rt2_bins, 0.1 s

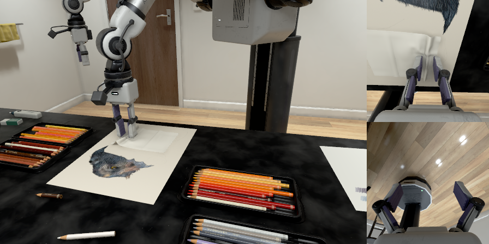R 679 -248 865, 0 0 -100, 0 -100 0, 96. L 665 244 760, 0 0 -100, 70 -72 0, 22. Camera 804 833 1036, -42 -81 -40, -88 48 -4

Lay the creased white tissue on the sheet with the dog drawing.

0 128 128 128 128 128 128 0 127 129 134 128 128 128 179
